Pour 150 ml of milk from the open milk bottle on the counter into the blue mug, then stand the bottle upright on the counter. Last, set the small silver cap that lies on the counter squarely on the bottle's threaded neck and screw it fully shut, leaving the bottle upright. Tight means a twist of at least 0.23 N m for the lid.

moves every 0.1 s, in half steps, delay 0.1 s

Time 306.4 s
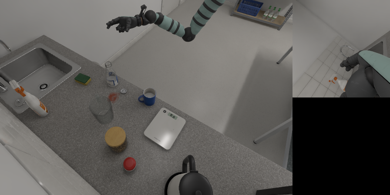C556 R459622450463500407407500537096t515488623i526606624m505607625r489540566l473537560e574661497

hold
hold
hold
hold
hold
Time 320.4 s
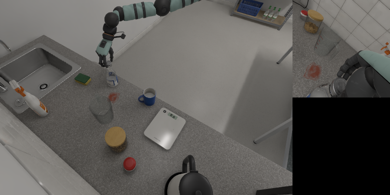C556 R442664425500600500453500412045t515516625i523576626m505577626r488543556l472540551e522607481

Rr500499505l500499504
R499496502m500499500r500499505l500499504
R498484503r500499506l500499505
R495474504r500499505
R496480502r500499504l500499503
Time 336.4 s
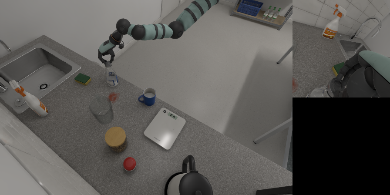C556 R442663426498600498400498494018t513529623i522563624m505561623r489540559l473538554e542628458

R514540508503554495500t502502500i500503501m500504501r500501499
R514540508505556496500t502501500r500501501l500500501
R514540508505554496500t502500501i500504502r500500503l500500502
R513540510503544495500t503503500i500503501
R515540511502524497500t503507499i500501501m500500501r500500501l500501500
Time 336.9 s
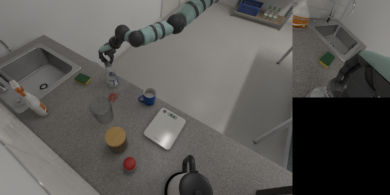C556 R441663426498600499408498539019t512529624i522563623m505563623r488541561l473539555e538610445

R511532509i500501501r500500499l500500499
R504510505t503503499i500503501m500502501r500500501l500499501
R498494503t503498501i500505502m500505502r500499504l500499504
R496490502t502495501i500506502m500506502r500499505l500499505
R496490500500494500500t501497501i500502501m500502501r500499504
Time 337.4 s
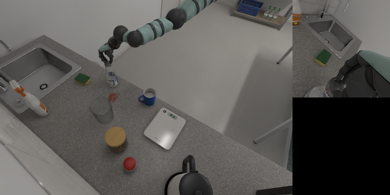C556 R441661426499600500409499542025t515527624i522567625m505567625r489540564l473538558e536605444

R501498498501474498500i500499500r500500502
R502502501501460498500t500501500
R501502503500454500500
R500500500499454502500
R503502499500462500500
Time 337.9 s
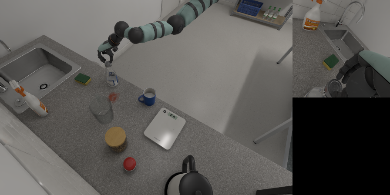C556 R441661426499600501400499509025t515527624i522567625m505567625r489540566l473538559e539620452

R500500500498468499500
R498498499497468501500
R499502502500468500500
R500502500500470500500
R500498500497470501500
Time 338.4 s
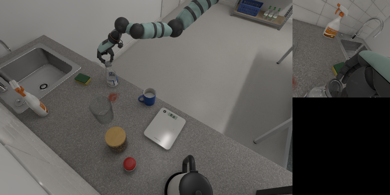C556 R441661426499600501402500478025t515527624i522567625m505567625r489540566l473538559e540629461

R502502501498474499500
R502502501498476499500
R501500498497476501500
R501502503498478499500
R500500500498478499500
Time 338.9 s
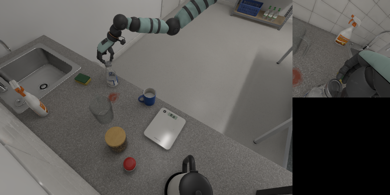C556 R442661426499600501410500455025t515527624i522567625m505567625r489540566l473538559e538631472

R498500499498476499500
R498502499498476499500
R499500497498478499500
R501502498498486499500
R500504500
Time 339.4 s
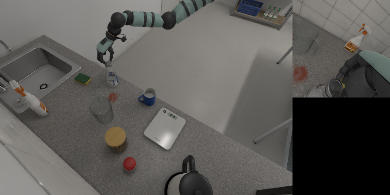C556 R442661426499600501421500439025t515527624i522567625m505567625r489540566l473538559e532625477

R500506500
R500508500
R505518503
R513530505
R518544508
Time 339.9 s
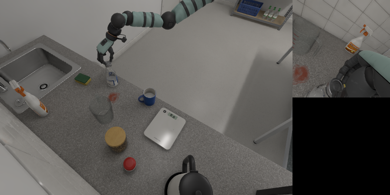C556 R441662426498600499421498439024t515527624i522566625m505566625r489540566l473538559e533627477

R524556511502502497500
R526562511503516495500i500502501
R526564511504530493500t500506499i500499500m500497499r500500499l500500499
R524564511505534491500t502513497i500495499m500494498r500500497l500500497
R524564511505532491500t504520494i499492498m500490497
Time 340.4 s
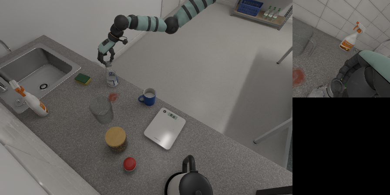C556 R442663426496600498412495454021t512529623i522566624m505564624r489540565l473538558e540634474

R523562513505530491500t505520494i499491498r500500497l500500498
R521562512505530491500r500500497l500500498
R519562511505532491500t506515496i499494500m500499500r500500497l500500498
R518560508504534493500t506511498i500497501m500502501r500500497l500500498
R517560507504538493500t506506500i500501502m500504502r500501497l500501498
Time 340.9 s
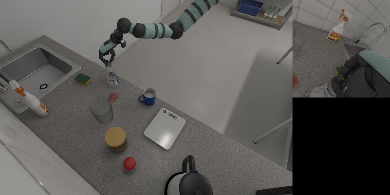C556 R443663426496600497402496481010t509533622i522560622m505557622r489540560l473538555e544634463

R518560508507540492500t507503501i500504502m500505502r500501497l500501498
R518560508507538492500t507500501i501506502m500506502l500501498
R520560509504538493500t507498502i501508503m500506503r500501499l500501499
R520560509503540495500t508497502m500506503r500501501
R521560508503540495500t508496502m500506503r500500503l500500502
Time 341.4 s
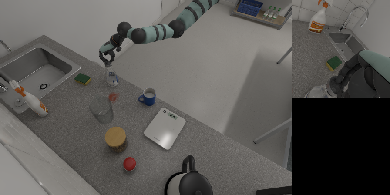C556 R442663427497600499401497516010t507533621i521557621m505560622r488542557l472539552e541623452

R521560508501538494500t508496503i501510504r500499504l500499503
R521558508501524494500t509496503l500499503
Rt509497502i501509503
Rr500500501
Rt509496503i501510504
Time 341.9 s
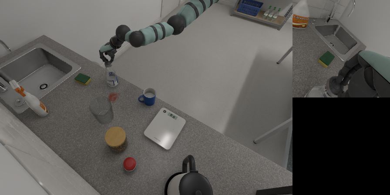C556 R442663427497600499405498532011t506533621i521557621m505560622r489541561l473538556e540616447

R521556508t506496502r500500501l500500501
R514540504t506495503m500506504r500500502
R508524502t506494503i501511504m500507504r500499503l500499503
R501506498t505490503i501514504m500510504r500499504l500499503
R495490497t506494502i501511503m500507503
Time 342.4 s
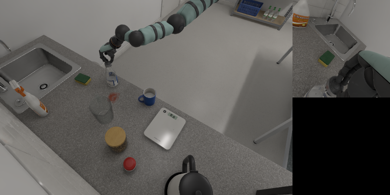C556 R442662426499600500406499533019t510529624i522562623m505564624r489540565l473537558e538613446

R495484497501500503500t506492501i501512502m500509502
R498478499500496507500t504493500i501509500m500509500
R504472500501490510500t501491500i501509500m500509500
R508462502503484515500t499500500i500498500m500499500
R522468506502482520500t500499500i500499500m500499500
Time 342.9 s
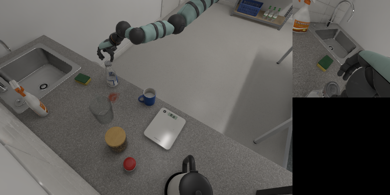C556 R442655426491600501404491526043t515518624i523576625m505576625r489540566l473537559e540617447

R537480512503480523500t500497500i500502500m500503500
R546488517505478524500t500492500i501508500m500508500
R551490520506476526500t500490500i501510500m500510500
R551490520504478525500t500489500i501511500m500510500
R545492519504482521500t500489500i501511500m500511500
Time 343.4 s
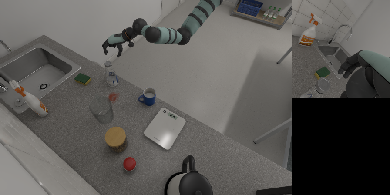C556 R453650431469595500405469505061t515509624i524585625m505585626r489540566l473537559e556641456

R531494514503486515500t500489500i501510500m500511500
R521498508501490510500t500489500i501510500m500511500
R511500504t500489500i501507501m500510500
Rt500490499i501507500m500510500
Ri501506499
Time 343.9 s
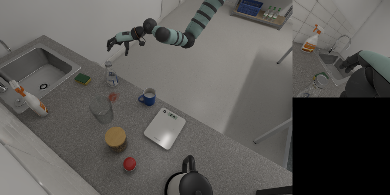C556 R458649433461592499408461498096t515490623i526602625m505604626r489540566l473537559e563648461

R500500500500500500500t500496499
R500500500
hold
hold
hold
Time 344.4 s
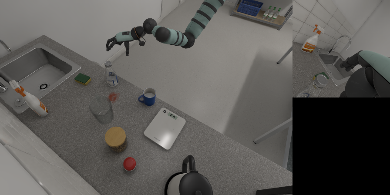C556 R458649433461592499408461498096t515488623i526604625m505606626r489540566l473537559e563648461

hold
hold
hold
hold
hold
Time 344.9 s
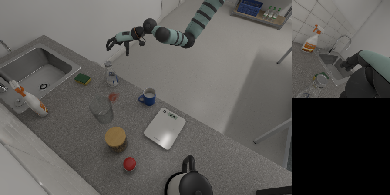C556 R458649433461592499408461498096t515488623i526604625m505606626r489540566l473537559e563648461

hold
hold
hold
hold
hold
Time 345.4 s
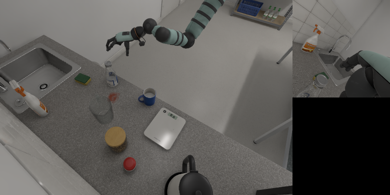C556 R458649433461592499408461498096t515488623i526604625m505606626r489540566l473537559e563648461

hold
hold
hold
hold
hold
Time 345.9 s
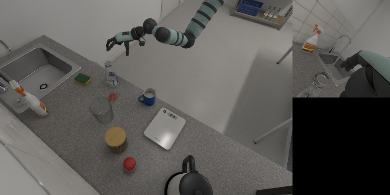C556 R458649433461592499408461498096t515488623i526604625m505606626r489540566l473537559e563648461

hold
hold
hold
hold
hold
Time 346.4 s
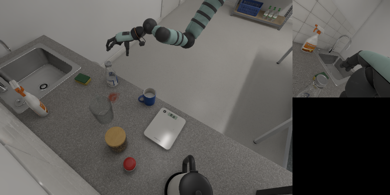C556 R458649433461592499408461498096t515488623i526604625m505606626r489540566l473537559e563648461

hold
hold
hold
hold
hold
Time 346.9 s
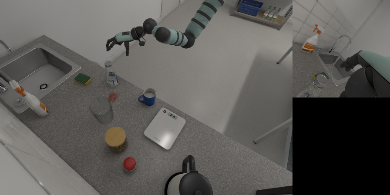C556 R458649433461592499408461498096t515488623i526604625m505606626r489540566l473537559e563648461

hold
hold
hold
hold
hold
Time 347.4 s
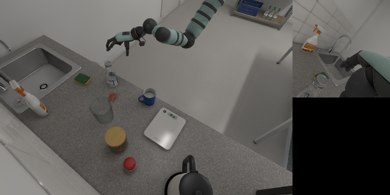C556 R458649433461592499408461498096t515488623i526604625m505606626r489540566l473537559e563648461

done
